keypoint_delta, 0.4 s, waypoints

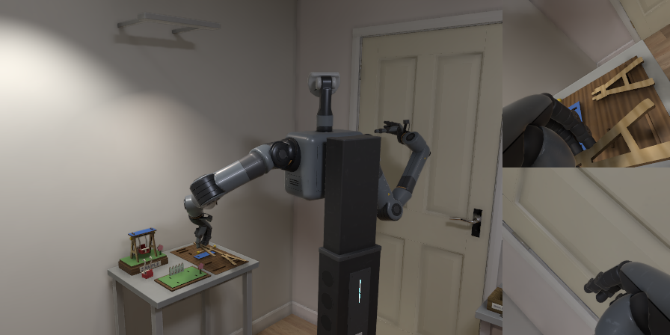R 642 176 2020, -78 -3 63, 62 -20 76, 96, tips 17 -13 122, 29 106 123, 6 107 125, -18 107 121. L -223 661 1721, -20 98 -8, -41 -16 -90, 26, tips 17 -26 123, 25 -67 125, 6 -69 124, -13 -42 56. Base. Camera 776, 0 18 98, 100 0 0

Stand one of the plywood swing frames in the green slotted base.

R500500500 L499472467449470484412470463t504472490i499518494m500514494r500500500 B500500500
